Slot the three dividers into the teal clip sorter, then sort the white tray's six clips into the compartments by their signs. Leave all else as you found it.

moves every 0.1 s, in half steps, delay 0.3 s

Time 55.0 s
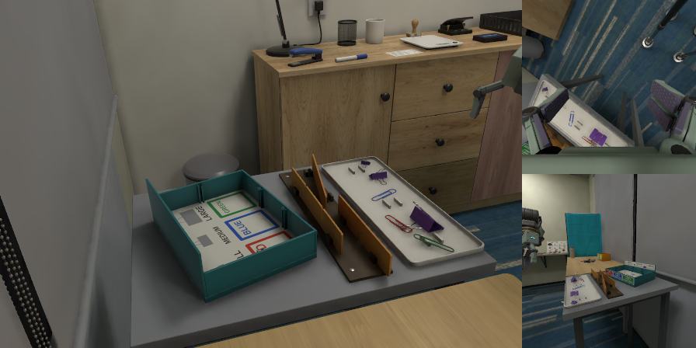C527 R608578433499595531574522437120e648539335

hold
B504498500
B516494500
B530488500
B543483500
B550481500
B551480499
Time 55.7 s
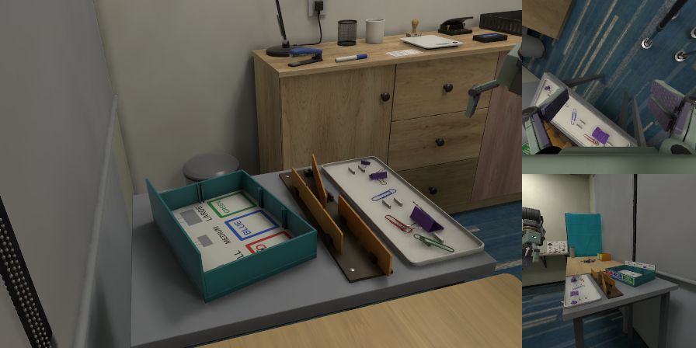C527 R604578434498595531574522437120e646539336

B547482499
B537486500
B524490500
B509496500
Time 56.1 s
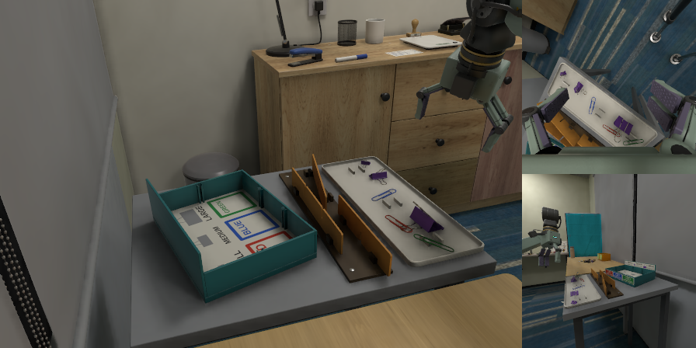C527 R580578436499595531574522437120e624539338

hold
hold
hold
hold
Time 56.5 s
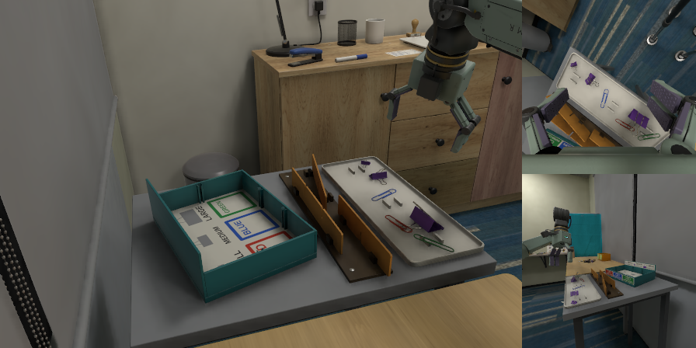C527 R570578437499595531574522437120e611539339

hold
R493500496501496498460
R484500491502492497460
R469500482504486493460
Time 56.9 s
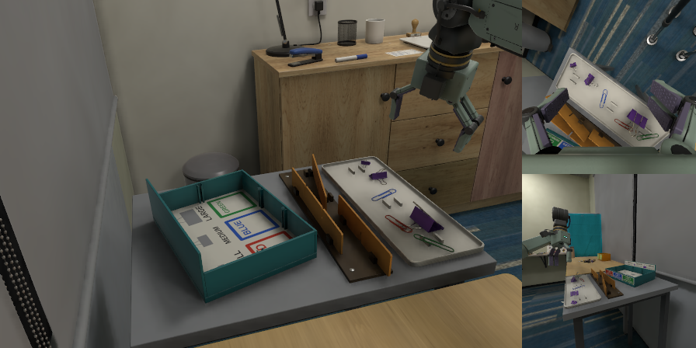C527 R571578437499595531574522437120e612539339

R456500477506480490460
R445500471507474488460
R440500468508470486460
R437502466508468486460
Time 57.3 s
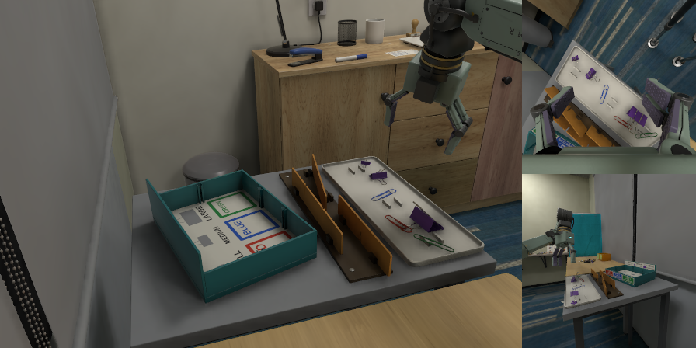C527 R566578434500594533580520443104e612540338

R436502468510468487460
R436500468510468490460
R438500467512468491460
R440500468512470491460e502508497
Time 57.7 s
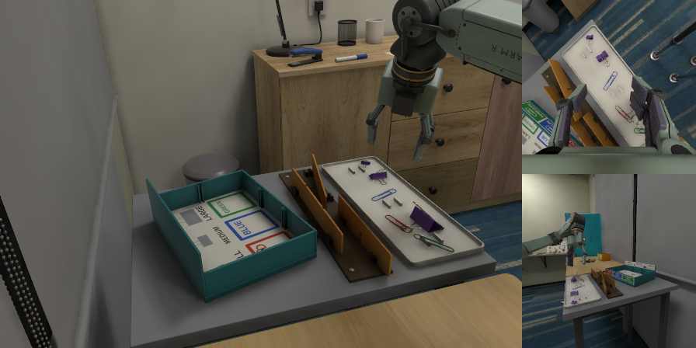C527 R555578428502592539591514461072e611543338

R442500469511470493468
R442500472511470493500
R447502472513472494500
R449504473512474495500
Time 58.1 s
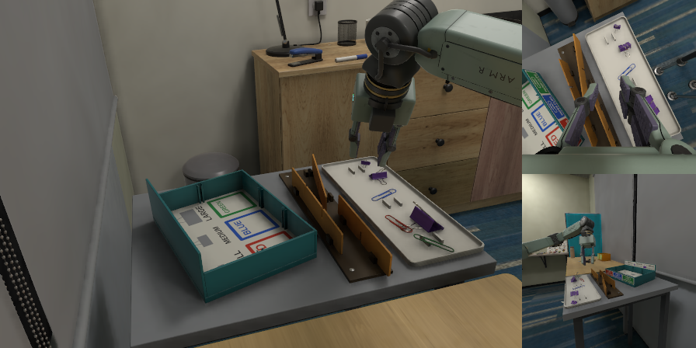C527 R539578419499588548599508488031e611545337

R450504474512474495500
R454502476511476497500
R457504478510478499500
R468512484507484500500
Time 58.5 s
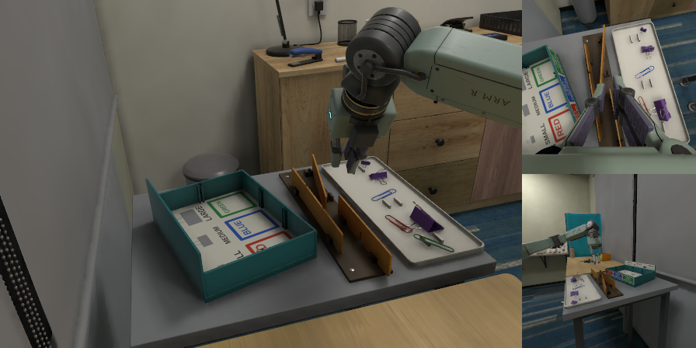C527 R528579413492583555600503509012e610548337

R478518490505488499500
R490516494
R497510498
R500506500
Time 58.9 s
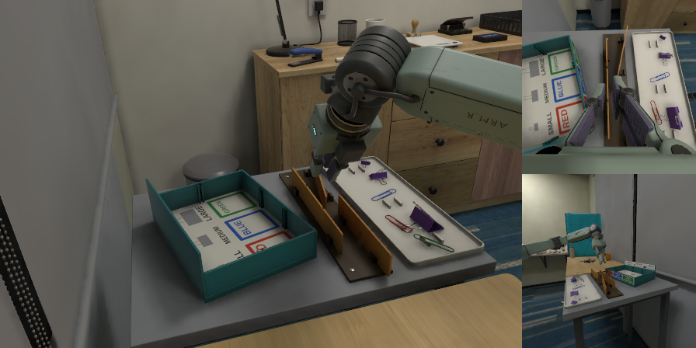C527 R520581409486579559597500523012e609551336

hold
hold
hold
R502512501
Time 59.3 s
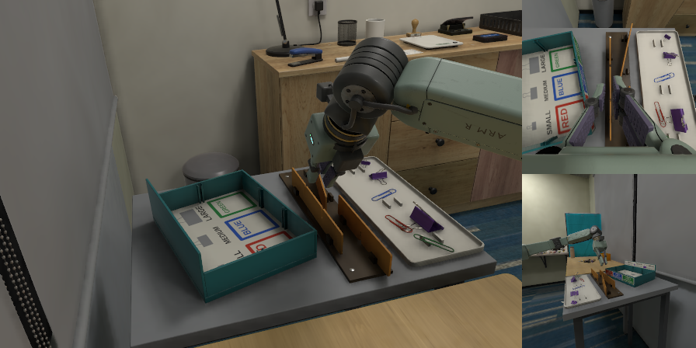C527 R519583408485579560597500525012e609553336

R503524499
R504542498500498500500
R505554499
R504554500
R501546498e502518497
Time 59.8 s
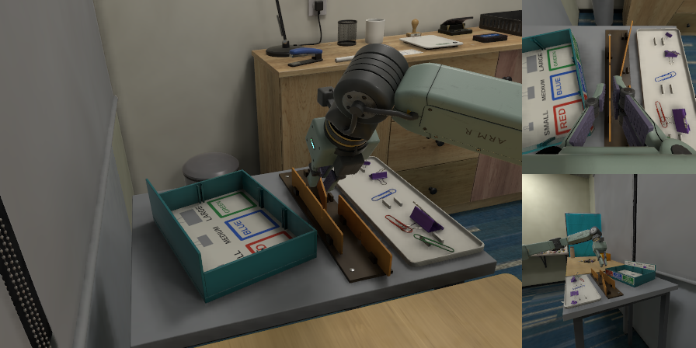C527 R519586408485579559597500525012e610554335

R500534500e501508498
R500520500
R500510500
hold
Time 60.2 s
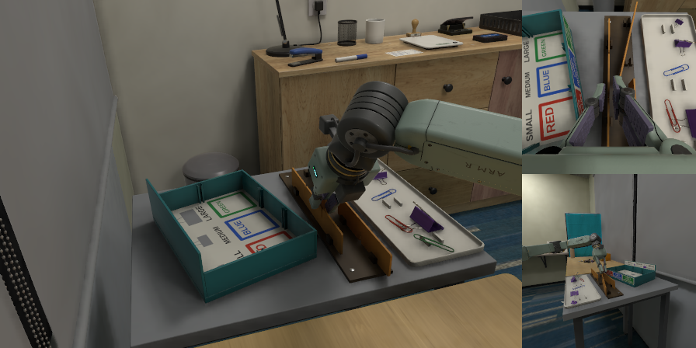C527 R520597408484579559597500525012e611559334

hold
hold
hold
R500498500500500500488
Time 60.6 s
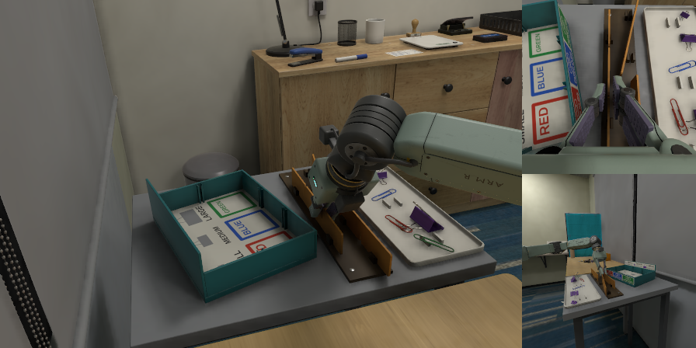C527 R520600408484579559597500525012e611560334

hold
hold
hold
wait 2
R500498500
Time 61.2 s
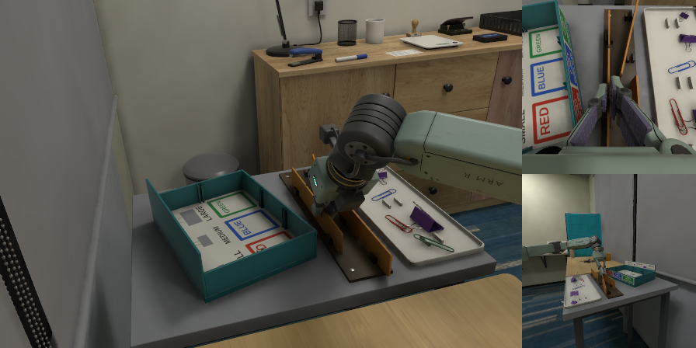C527 R520599408484579559597500525005e611560334

R500486500
R500470500
R497446498
R487426495500498500500
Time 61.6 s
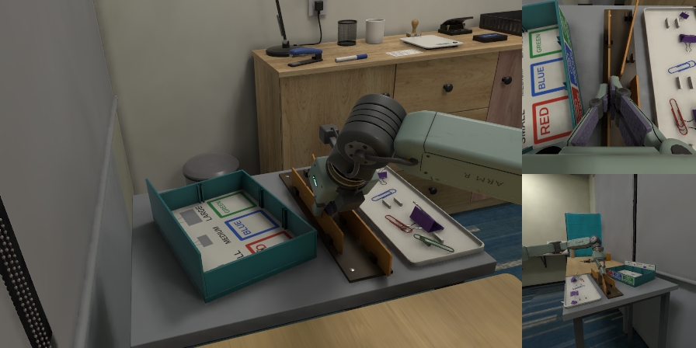C527 R520599408484579559597500525002e611560334

R459436488500492500500
R429458480500486500500
R411480474502482501500
R410490472500482500500
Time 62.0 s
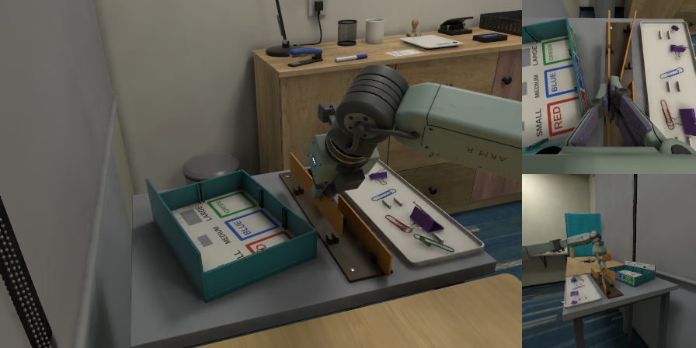C527 R519588408484579559597500526002e610555335

R407494470499480502500
R411500474499480502500
R423506477499484502500
R444516482499488502500
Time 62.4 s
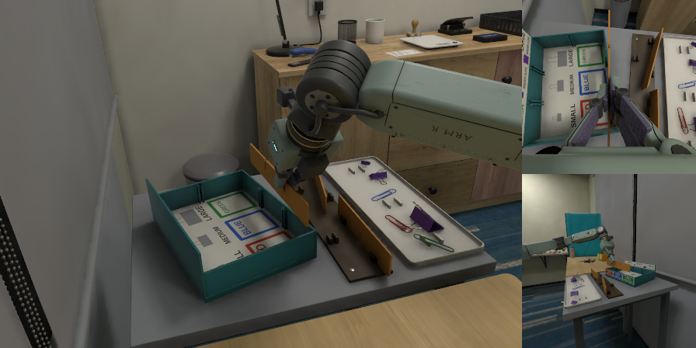C527 R504582403478579558593500536002e600552342

R468520488499492502500
R489520496
R498512499
hold
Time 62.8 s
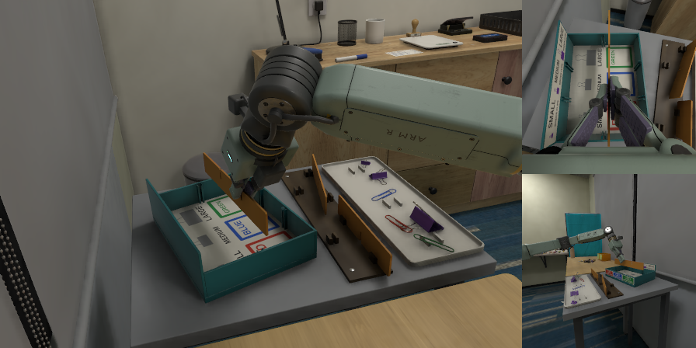C527 R485583397471579554588499547002e590552349

R500502500
hold
hold
hold
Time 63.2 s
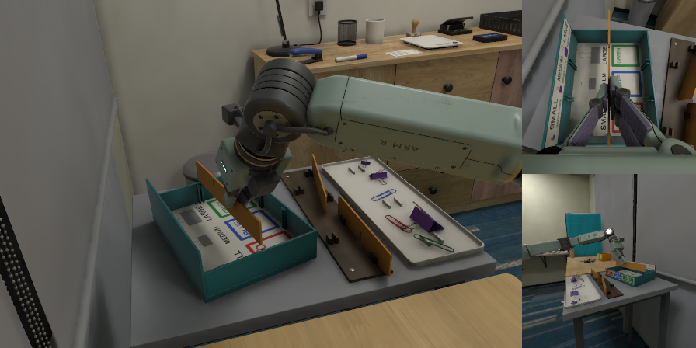C527 R484586396470579554588500548002e590553349

R500508500
R499518502
R499524502
R500526500
R500532500498500499500
R500542500
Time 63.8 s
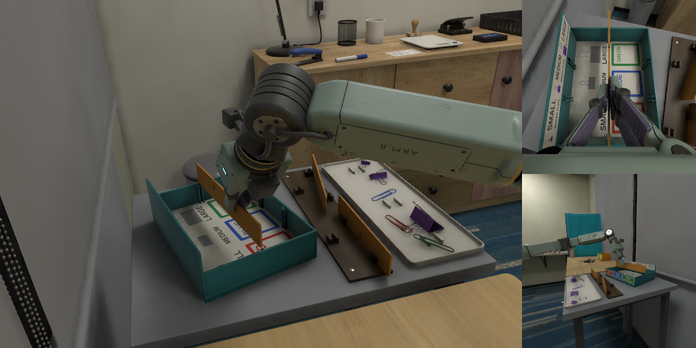C527 R484588397470579554588500548002e590554349

R500544500496500495500
R499540502
R499534502495500497500
R499528502495500497500
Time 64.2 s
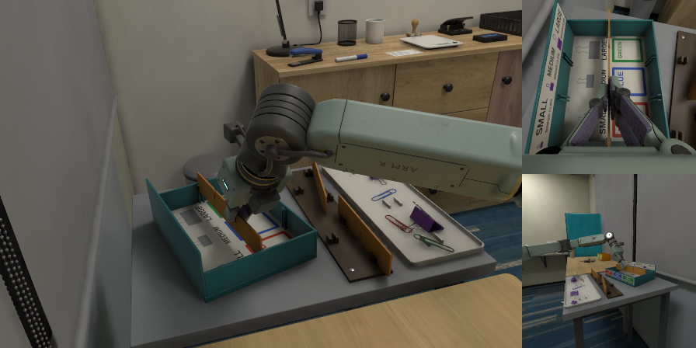C527 R484593397470579554587500548003e590557348

R499528502493500496500
hold
R500522500499500497500
R500510500503500499500
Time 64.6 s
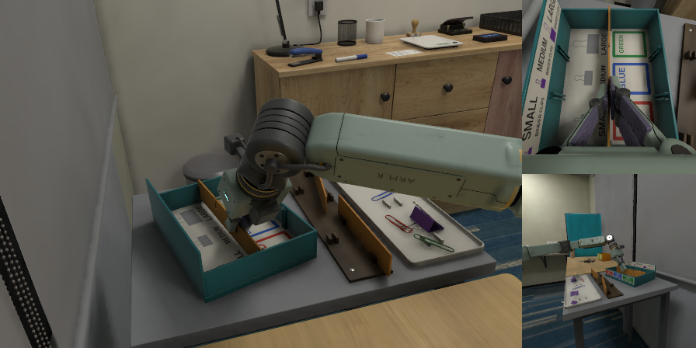C527 R484597397470580553587500549002e590559348

R500508500
hold
hold
R500502500
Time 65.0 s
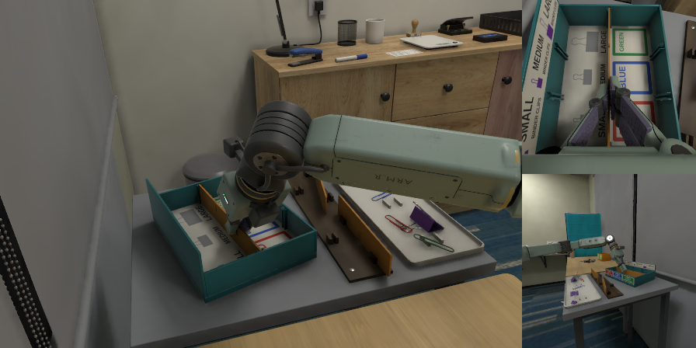C527 R483598397471580552587500548002e589559348

hold
hold
hold
R500500500
hold
hold
hold
R500500500500500500510
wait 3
R500496500
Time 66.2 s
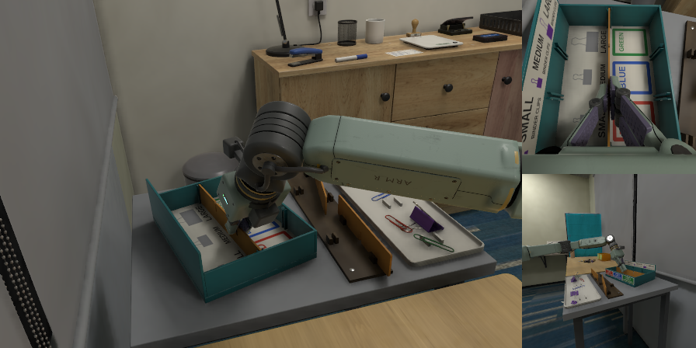C527 R483598397471580553588500548004e589559348

R500484500
R507468504500502500500
R525450521500508500500
R546444540500516500500
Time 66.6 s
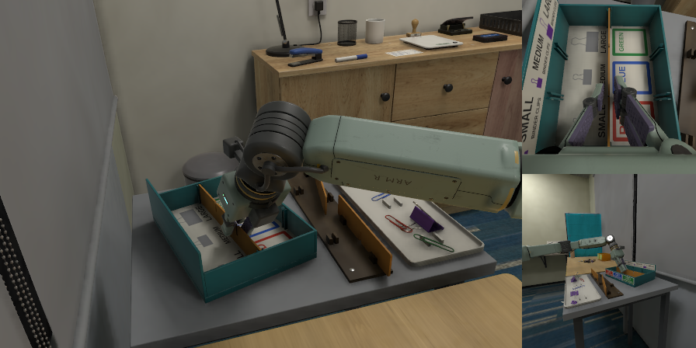C527 R484598397471580553588499548016e589559348

R566460558500522500500
R578476573500528500500
R582484575500530500500
R583486576498530499500
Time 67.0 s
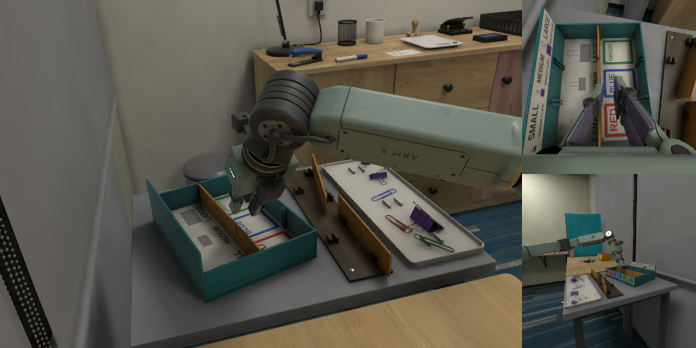C527 R489589401474580554590500543016e591554348

R583486576498530499500
R580488574501530498500
R571494566501526498500
R560502555501522498500e499496502
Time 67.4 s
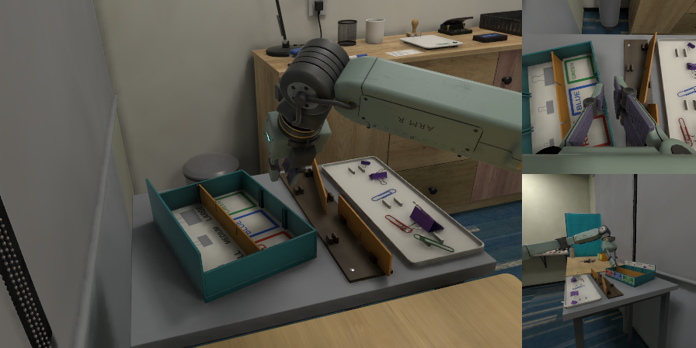C527 R506584417486581557597501523016e595552345

R533514531501512498500e500500500
R511522509e498510499
R502516501500502500500
hold
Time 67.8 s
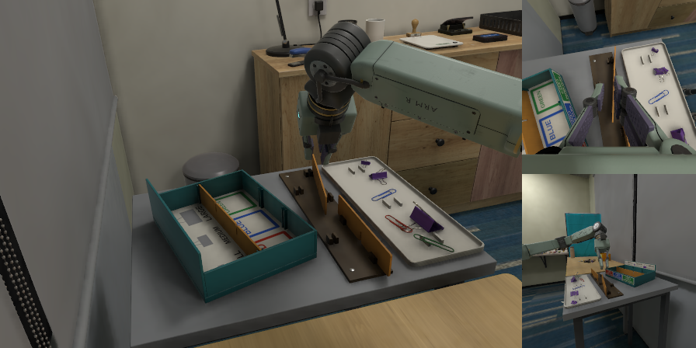C527 R521583432497581559600500505016e596552345

hold
hold
R497504501
R499516502
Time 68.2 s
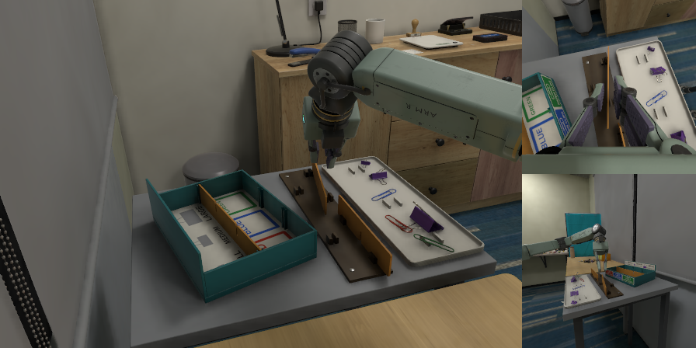C527 R523586433498581559600500502016e596553344

R499530502
R499544502
R499552502
R502544501
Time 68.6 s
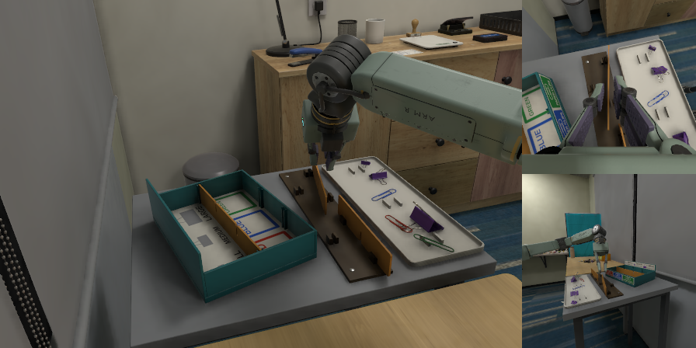C527 R523588433498581559600500502016e595553344

R502530501
R500512500
hold
hold
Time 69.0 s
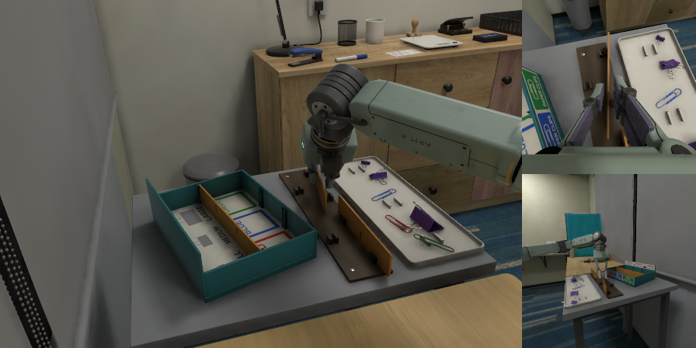C527 R523598434499581559600500502016e595558344

R500500500500500500484
hold
hold
hold
hold
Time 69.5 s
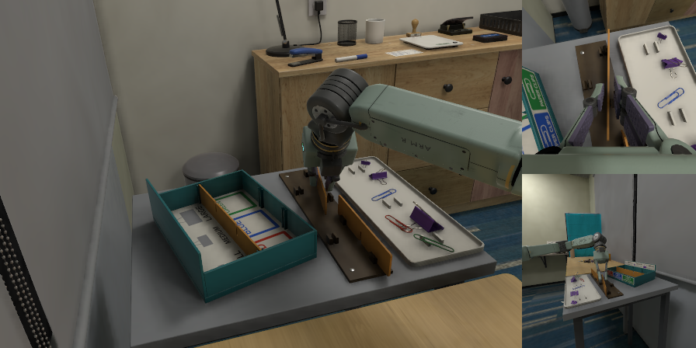C527 R523599434498581559600500502014e595559343

hold
hold
hold
R500490500
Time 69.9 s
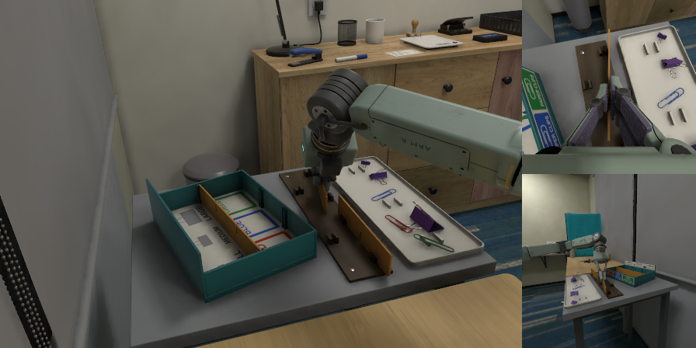C527 R523599434498581559600500502003e595559343

R500472500
R497448498500496500500
R489424496500488500500
R478428494500472500500
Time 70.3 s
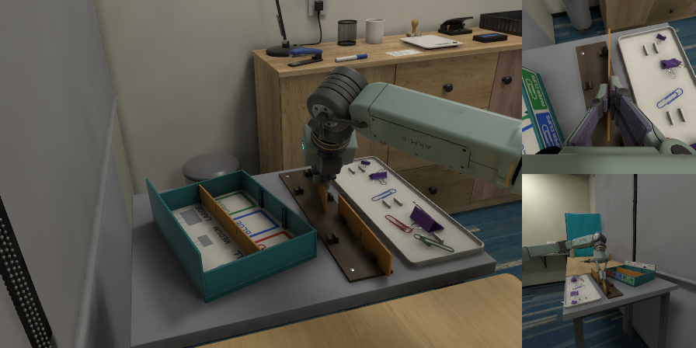C527 R523597434498581559600500502002e595559343

R467456490500456500500
R459482488500444500500
R457494487500442500500
R455498486500440500500
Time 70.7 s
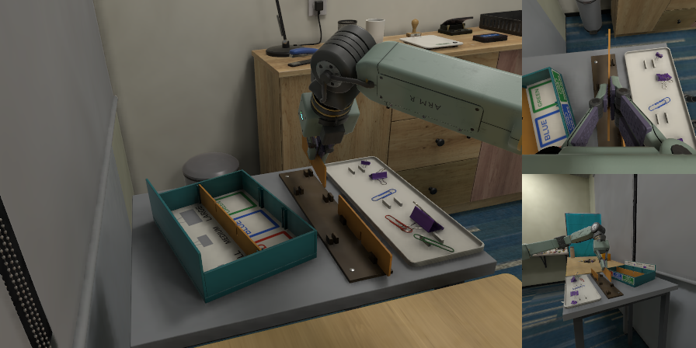C527 R519583433489581558598500518002e596551344

R456500484500440500500e514456508
R456500484500440500500e502476508
R458498485500440500500e490494510
R458498485499440502500e479508513
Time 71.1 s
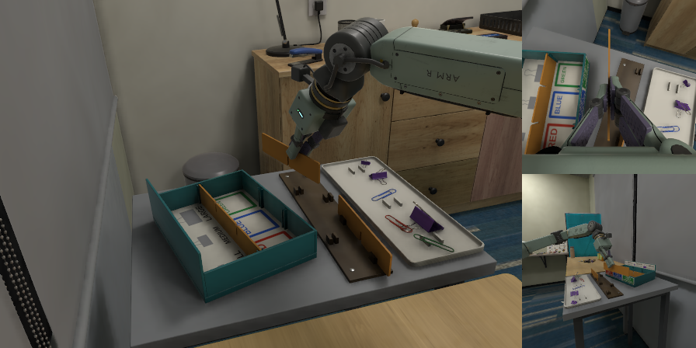C527 R511582430469581550585500553002e601540345

R457498487499440502500e470506520
R455498486500440500500e463504527
R458498485500440500500e458508533
R458500485500440500500e457504540
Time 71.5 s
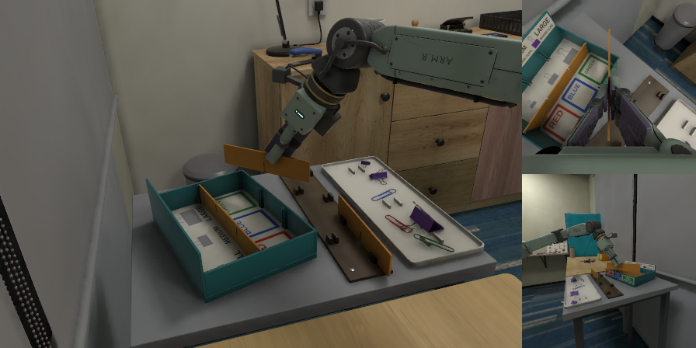C527 R500581426449581528548500588002e599538347

R458498485499438502500e456492549
R459496483499440502500e449504554
R461498484498440499500e451506557
R462504485500444500500
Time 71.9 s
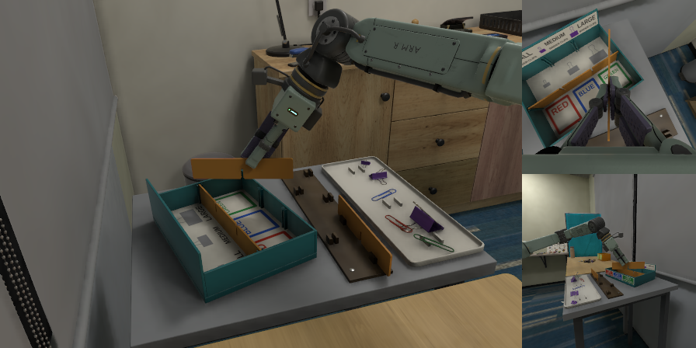C527 R491581423442581504505499600002e590539354

R468508488499450502500
R477514492498464499500
R489522496498482499500
R498522499
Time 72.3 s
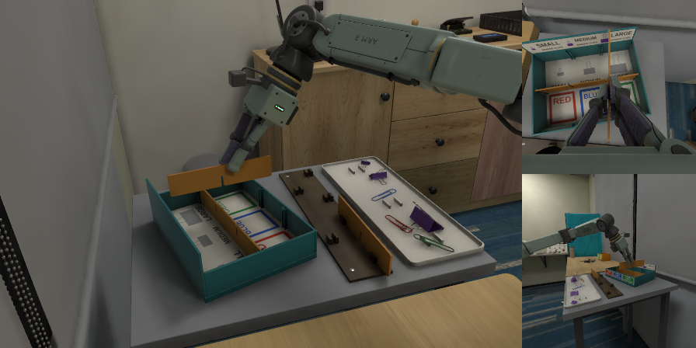C527 R482581419445581479463500593002e580539366

hold
hold
R500500500
hold
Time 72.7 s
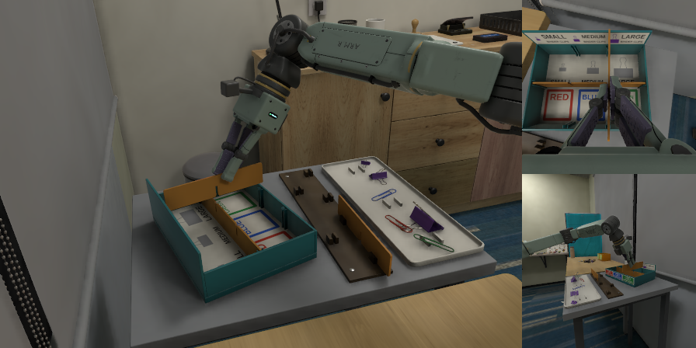C527 R480585418449581471452500588002e575540372

hold
R498508496502500501500
R496514495502498501500
R496518495
R498520499
R500524500
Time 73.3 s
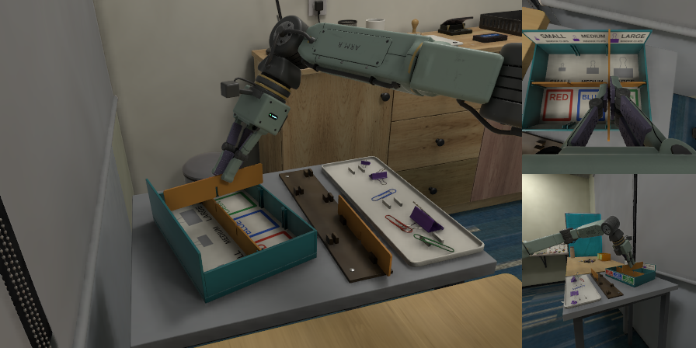C527 R480585418448581472452500588002e576540372

R500530500501500498500
R500536500
R500538500502500497500
R500534500
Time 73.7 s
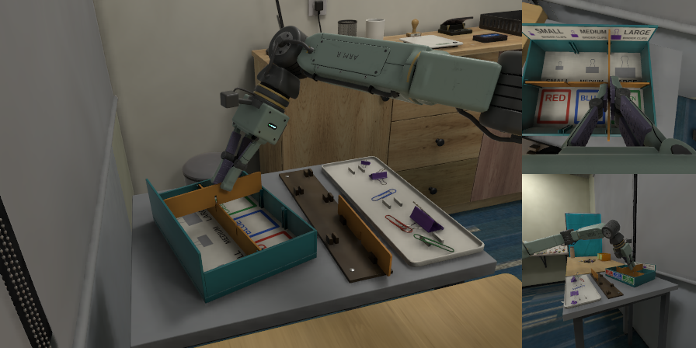C527 R479590418448581472451499587002e575542371

R500530500503500495500
R500524500
R500520500502500497500
R498520499503500495500
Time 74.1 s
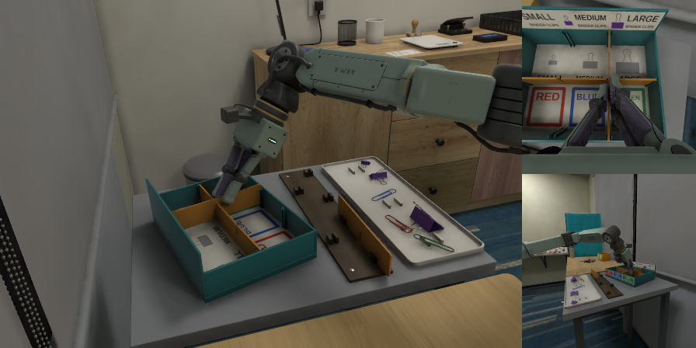C527 R479596418449582472451499587002e574545371

hold
R500514500501500498500
R500508500500500500500
hold
